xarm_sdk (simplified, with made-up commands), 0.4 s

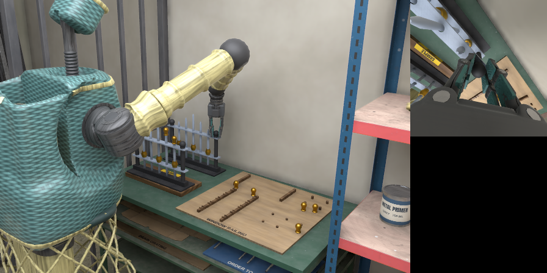R 822 35 216, 1 1 -100, 59 -81 0, 26. Base. Camera -709 -1331 915, 69 65 -33, 69 -73 0
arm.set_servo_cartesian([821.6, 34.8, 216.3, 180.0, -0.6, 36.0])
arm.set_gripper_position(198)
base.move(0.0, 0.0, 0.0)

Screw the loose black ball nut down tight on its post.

arm.set_servo_cartesian([820.2, 33.0, 216.9, 180.3, -0.2, -14.9])
arm.set_gripper_position(129)
